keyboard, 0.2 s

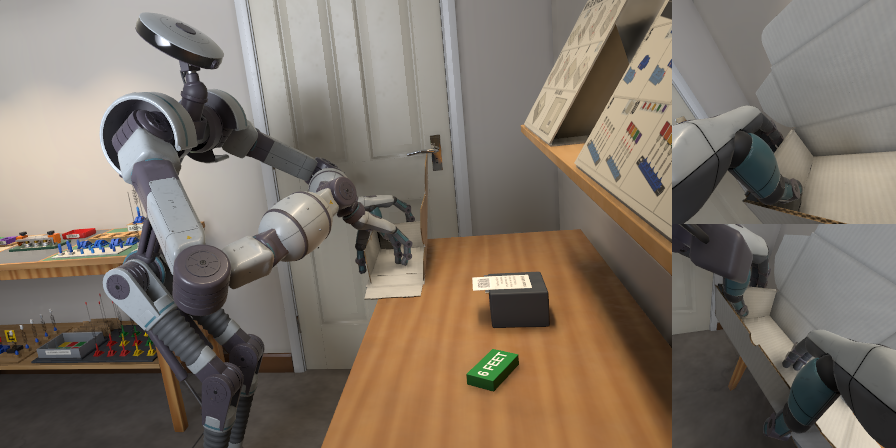R 66 473 1470, -2 100 4, 95 0 32, 95, tips 23 3 154, 30 114 155, 5 122 152. L 146 438 1668, 48 88 3, -82 46 -34, 57, tips 27 -20 154, 28 -98 154, 6 -96 155. Base. Camera 495, -3 23 97, 99 13 0

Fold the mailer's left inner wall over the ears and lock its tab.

R> x11 thumb 0 -1 0 index 0 2 1 L> r1 w3 i1 e7 x15
